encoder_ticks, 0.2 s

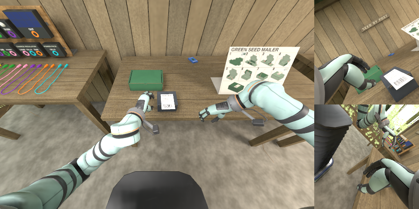R joints 27 70 -15 125 122 -85 -10, 377 -230 143, 0 0 -100, 17 99 0, 30, tips 13 18 104, 18 61 106, 3 61 105. L joints 28 18 -41 137 9 -95 85, 442 22 188, 55 -33 -77, -82 -2 -57, 30, tips 12 -18 104, 18 -61 105, 3 -60 105. Torso joints 222. Base. Head 0 44. Camera 147 -3 558, 61 0 -79, 0 -100 0
2356,2844,1878,3468,3432,1076,1938,30,13,18,104,18,61,106,3,61,105,2371,2255,1581,3607,2153,970,3012,30,12,-18,104,18,-61,105,3,-60,105,222,0,0,2048,2049,2549

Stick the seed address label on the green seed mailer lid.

2363,2841,1872,3462,3432,1073,1939,31,13,18,105,18,61,106,4,61,105,2373,2258,1584,3603,2156,975,3012,30,12,-18,104,18,-61,105,3,-61,105,222,-32,-9,2045,2049,2549
